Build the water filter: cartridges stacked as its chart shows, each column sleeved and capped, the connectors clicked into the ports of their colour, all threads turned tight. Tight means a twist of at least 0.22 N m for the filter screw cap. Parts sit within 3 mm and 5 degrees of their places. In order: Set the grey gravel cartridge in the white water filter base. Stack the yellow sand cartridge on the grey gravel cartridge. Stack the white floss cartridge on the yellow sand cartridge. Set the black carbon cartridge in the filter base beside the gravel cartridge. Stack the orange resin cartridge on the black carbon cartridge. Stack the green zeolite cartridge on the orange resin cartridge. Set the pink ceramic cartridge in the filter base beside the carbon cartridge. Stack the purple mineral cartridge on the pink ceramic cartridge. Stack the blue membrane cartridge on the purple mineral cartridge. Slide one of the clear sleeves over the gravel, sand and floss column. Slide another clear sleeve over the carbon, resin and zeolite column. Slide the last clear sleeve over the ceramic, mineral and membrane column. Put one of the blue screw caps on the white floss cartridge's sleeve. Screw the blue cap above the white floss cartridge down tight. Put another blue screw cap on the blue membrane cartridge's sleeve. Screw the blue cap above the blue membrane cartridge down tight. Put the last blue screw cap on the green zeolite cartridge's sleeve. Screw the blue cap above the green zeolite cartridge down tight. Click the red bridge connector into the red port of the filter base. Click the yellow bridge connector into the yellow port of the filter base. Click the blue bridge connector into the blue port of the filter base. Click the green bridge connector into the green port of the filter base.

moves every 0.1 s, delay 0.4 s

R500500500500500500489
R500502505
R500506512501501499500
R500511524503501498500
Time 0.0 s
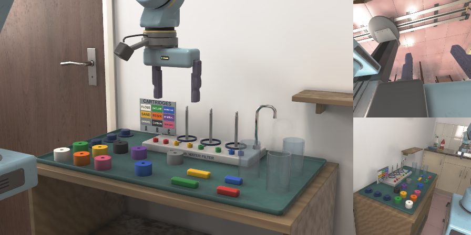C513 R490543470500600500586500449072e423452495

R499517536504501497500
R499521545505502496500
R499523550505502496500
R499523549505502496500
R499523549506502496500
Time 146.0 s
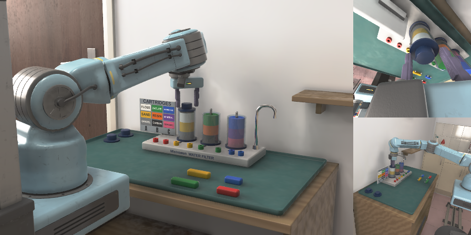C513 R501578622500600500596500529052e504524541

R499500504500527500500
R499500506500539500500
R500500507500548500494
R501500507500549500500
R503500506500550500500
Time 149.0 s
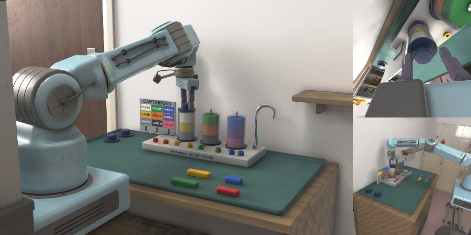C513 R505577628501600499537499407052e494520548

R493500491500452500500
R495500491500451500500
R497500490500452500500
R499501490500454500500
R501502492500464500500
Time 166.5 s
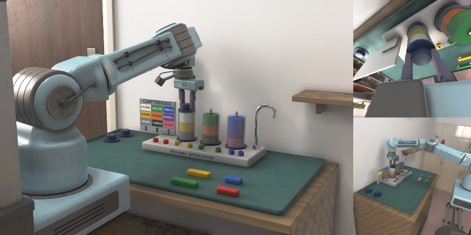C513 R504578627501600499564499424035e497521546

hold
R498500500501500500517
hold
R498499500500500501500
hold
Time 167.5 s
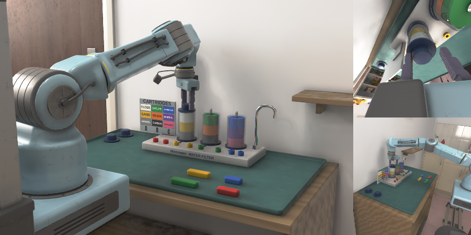C513 R505578628500600499537499407052e495520547

R495497503500487500500
R494498501500476500500
R493499497500463500500
R493499494500454500500
R494500492500452500500e514505490
R494501491500451500500e516508488
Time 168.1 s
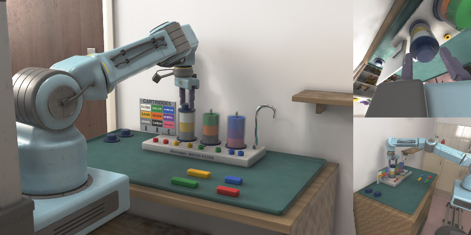C513 R503577629500600499548500413052e493520548

R496501490500451500500
R499500490500454499500
R501502492500463499500
R503503495500474500500
R505503498500487500500
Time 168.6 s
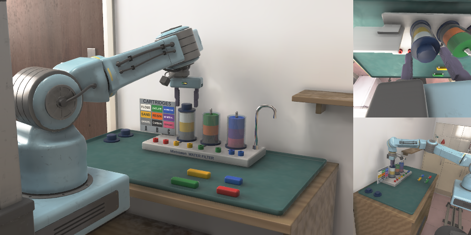C513 R500577625500600500598500479052e499523544

R506503501500496500478
R504502501500501500500
R501501501500505500500
R500499502500513500500
R499499504500524500500
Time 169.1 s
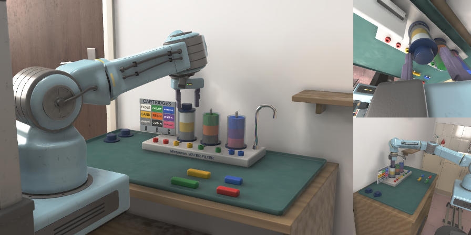C513 R502578622501600500596499529052e504526541

R499499506500536500500
R500499507500545500494
R501499507501548500500
R503499506501549500500e492496506
R504499505501550501500
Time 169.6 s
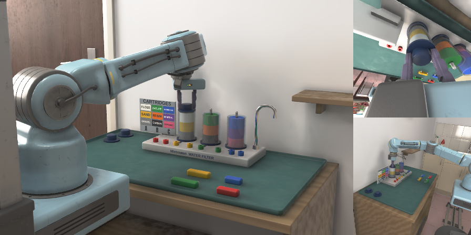C513 R502579624501600499600499503035e503525542

R504499504500546501500
R503499503500537501500
R502499502501526500500
R500499501501514500500
R499499500
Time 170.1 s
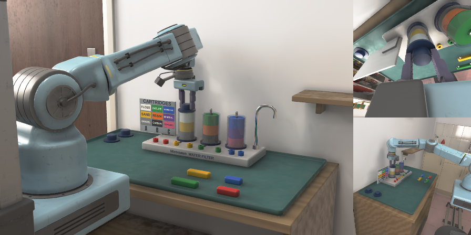C513 R504579627501600499564499423035e497522546

hold
hold
R500500500500500500500
hold
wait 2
R499500500500500500517
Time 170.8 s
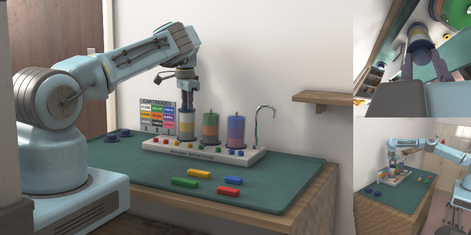C513 R506579627501600499537499407035e495521547

R499499500
R499499500500500501500
hold
R500500500
R499498502
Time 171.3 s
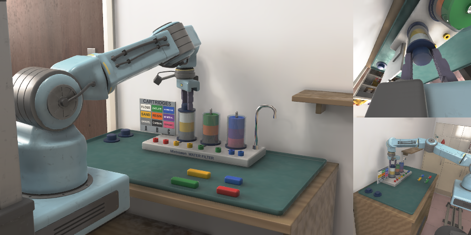C513 R505579628501600499537499407043e495521547

R498497505500498500500
R495497504500489500500
R494498502500478500500
R493498498500465500500
R492500495500457500500
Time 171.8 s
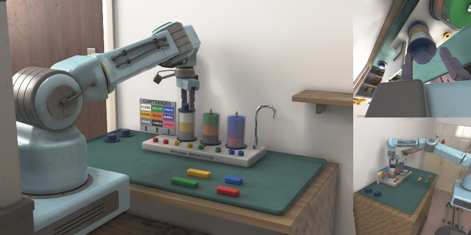C513 R505578628500600499537499407052e495521547

R493501492500452499500
R495500490500450499500
R496500490500451500500
R498500490500454500500
R500502492500461500500
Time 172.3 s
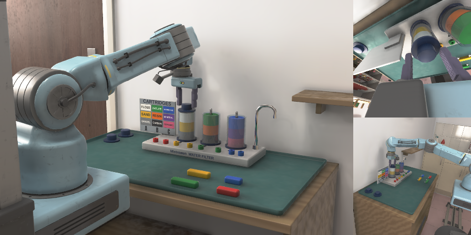C513 R501577628500600500581500442052e496522547

R503503494500471500500e509511495
R505503498500485500500
R506503500500495500477
R504502501500500500500
R501501501500504500500
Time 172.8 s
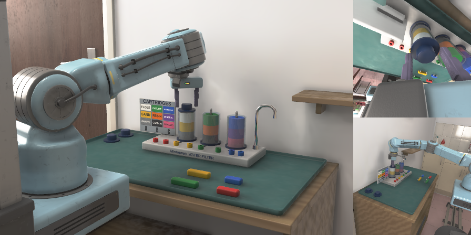C513 R500577623500600500598500520052e503524542

R500500502500513500500
R500500503500523500500
R500500505500537500500
R500500507500549500492
R502500507500554500500
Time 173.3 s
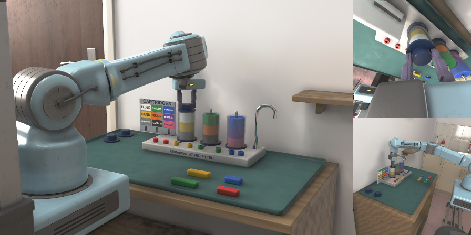C513 R502579623500600500597500524035e504527541

R503500507500554500500
R504500505500550500500
R504499504501544500500
R503499502501533500500
R501499501500523501500
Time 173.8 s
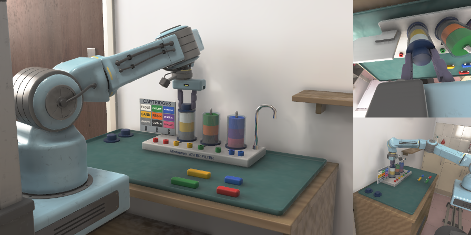C513 R503579626501600500585499448035e499522544

R500499501500512501500
hold
hold
R499499501500501500517
hold
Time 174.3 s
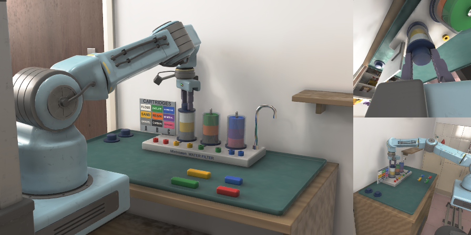C513 R505579627500600499539499408035e495520547

hold
hold
hold
R499499502
R497497504500499500500
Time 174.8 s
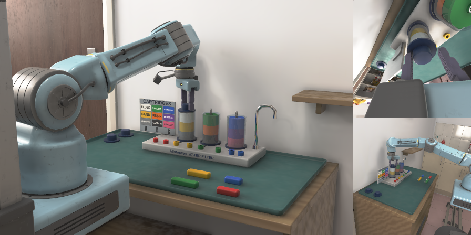C513 R505578628500600499537499407052e495520547

R496498503500492500500
R497500500500485500500
R500502497500488500500
R502503495500496500475
hold
R501500499500502500500
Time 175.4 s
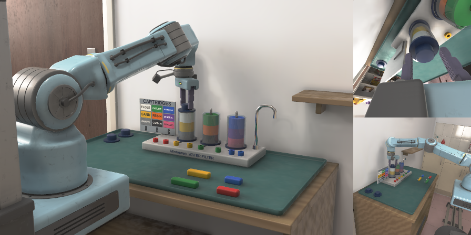C513 R504578629500600499541499409052e493520548

R501500500500506500500
R501500501501509500500
R501500501500510500500
R501500501500509500500
R500500501
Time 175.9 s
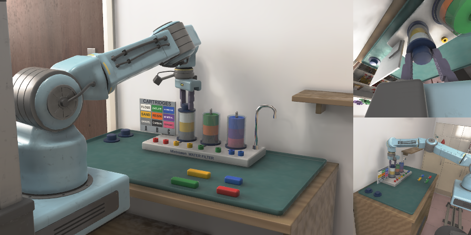C513 R504579627500600499550499413036e495520547

hold
hold
R499500501500502500517
hold
R500500500
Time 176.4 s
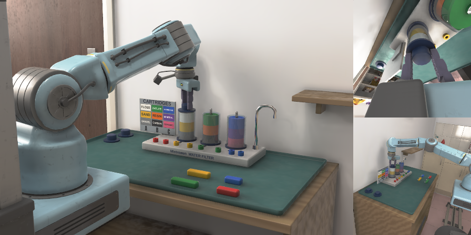C513 R505579627501600499538499408035e495520547

hold
R500499501
R499498504
R497498504500495500500
R496499502500487500500
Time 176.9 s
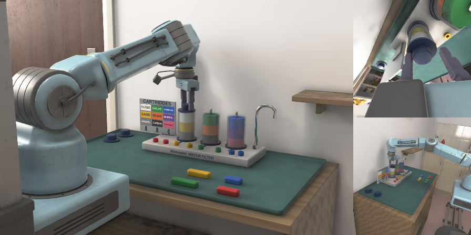C513 R505579628501600499537499407052e495520547

R498501498500486500500
R501502496500492500500
R503502496500498500475
R502501498500501500500
R501501499500504500500
